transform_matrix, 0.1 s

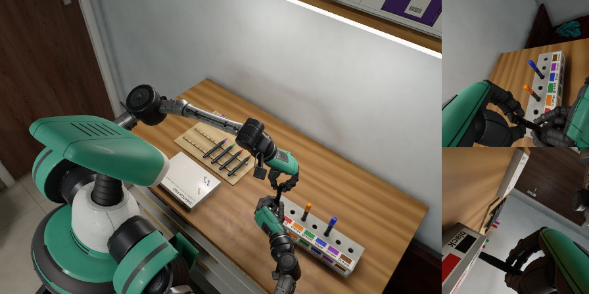R 497 -255 119, 94 28 -19, -29 96 2, 8, tips 15 34 124, 24 57 125, 6 57 125, -10 43 56, -22 41 51. L 500 -253 204, -2 0 -100, -71 70 1, 8, tips 15 -36 125, 24 -59 125, 6 -58 125, -10 -43 56, -22 -41 51. Base. Camera -3 -497 970, 48 46 -75, 71 -71 2
right matrix: -0.183 -0.286 0.940 0.497 -0.035 0.958 0.285 -0.255 -0.982 0.019 -0.186 0.119; gripper: 0.008; thumb: 0.015 0.034 0.124; index: 0.024 0.057 0.125; middle: 0.006 0.057 0.125; ring: -0.010 0.043 0.056; little: -0.022 0.041 0.051
left matrix: -0.703 -0.711 -0.023 0.500 -0.711 0.703 -0.002 -0.253 0.018 0.015 -1.000 0.204; gripper: 0.008; thumb: 0.015 -0.036 0.125; index: 0.024 -0.059 0.125; middle: 0.006 -0.058 0.125; ring: -0.010 -0.043 0.056; little: -0.022 -0.041 0.051
base: 0.000 0.000 0.000

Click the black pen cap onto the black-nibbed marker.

right matrix: -0.185 -0.287 0.940 0.496 -0.036 0.958 0.285 -0.255 -0.982 0.019 -0.188 0.119; gripper: 0.000; thumb: 0.017 0.049 0.119; index: 0.022 0.049 0.122; middle: 0.006 0.050 0.122; ring: -0.011 0.043 0.056; little: -0.021 0.041 0.051
left gripper: 0.000; thumb: 0.016 -0.043 0.123; index: 0.023 -0.055 0.124; middle: 0.006 -0.055 0.124; ring: -0.011 -0.042 0.056; little: -0.021 -0.041 0.052
